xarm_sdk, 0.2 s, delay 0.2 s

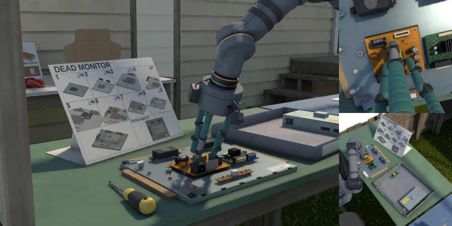R 508 325 54, 36 1 -93, 49 -86 18, 44. Base. Camera -257 973 362, 80 -57 -20, -58 -81 0
arm.set_servo_cartesian([508.3, 325.4, 53.9, 169.3, -18.1, 32.9])
arm.set_gripper_position(294)
base.move(0.0, 0.0, 0.0)

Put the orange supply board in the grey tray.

arm.set_servo_cartesian([509.7, 325.6, 49.9, 169.3, -18.1, 32.9])
base.move(0.0, -0.1, 0.0)
